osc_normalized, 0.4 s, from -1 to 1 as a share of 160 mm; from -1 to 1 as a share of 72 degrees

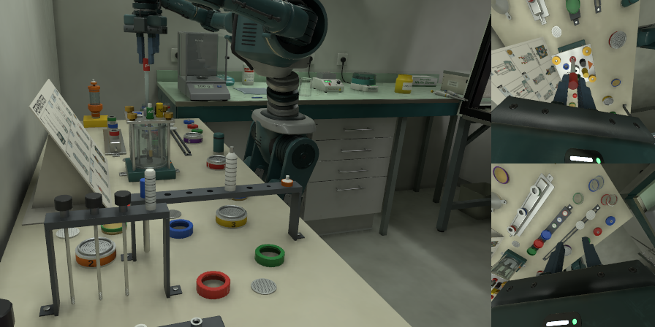R 359 -418 329, 0 0 -100, -53 -85 0, 34. L 439 62 335, 0 1 -100, -87 49 1, 17. Base. Camera 569 1323 449, -32 -89 -32, -95 32 5

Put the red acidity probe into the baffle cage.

[0.000, 0.000, 0.000, 0.000, 0.000, 0.000, 0.38, 0.001, 0.001, -0.045, 0.000, 0.000, 0.000, 0.99, 0.000, 0.000, 0.000]
